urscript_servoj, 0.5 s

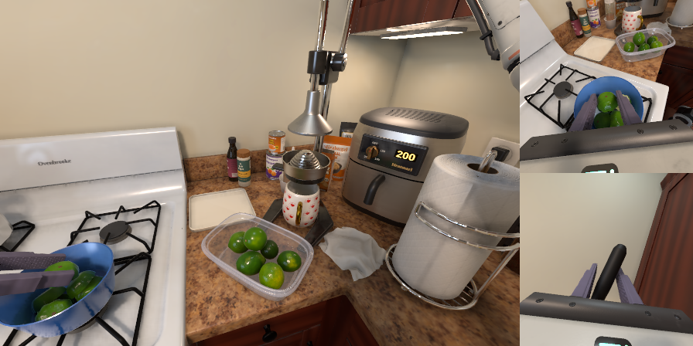R joints 109 14 -37 37 -126 29 -15, 778 -198 1609, 91 27 31, 22 -96 18, 44. L joints 71 109 -73 124 -59 43 -36, 414 358 1042, 58 -47 -67, -63 -78 0, 46. Torso joints 378. Base. Head 0 29. Camera 161 0 1375, 88 0 -48, 0 -100 0
servoj([1.9094, 0.2404, -0.6541, 0.6393, -2.2002, 0.5137, -0.2565]) # right
rq_move(167) # right
servoj([1.2420, 1.9098, -1.2786, 2.1648, -1.0316, 0.7523, -0.6313]) # left
rq_move(164) # left
set_torso([0.378])
set_base([0.000, 0.000, 0.0000])
set_head([-0.0049, 0.4982])

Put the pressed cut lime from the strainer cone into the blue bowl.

servoj([1.9095, 0.2403, -0.6544, 0.6397, -2.2015, 0.5137, -0.2551]) # right
servoj([1.2088, 1.8934, -1.3177, 2.1722, -1.0693, 0.6837, -0.6348]) # left
rq_move(167) # left
set_base([0.000, 0.000, -0.0002])
